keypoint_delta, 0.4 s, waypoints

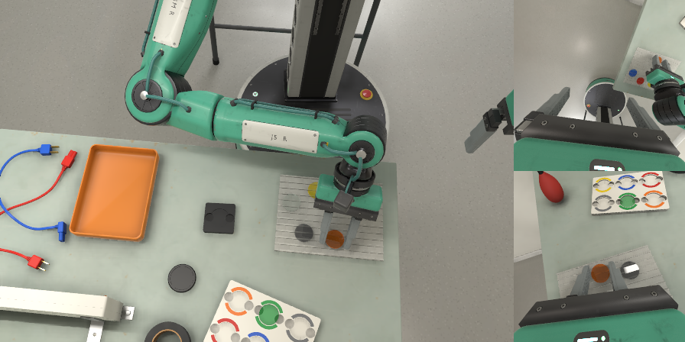R 152 824 210, -13 81 -58, -97 1 23, 35. L 384 599 297, 0 100 0, -100 0 0, 110. Camera 858, 0 92 39, 100 -1 0

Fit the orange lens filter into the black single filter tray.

R335463518518517532525517516 L499500501500499499500499499
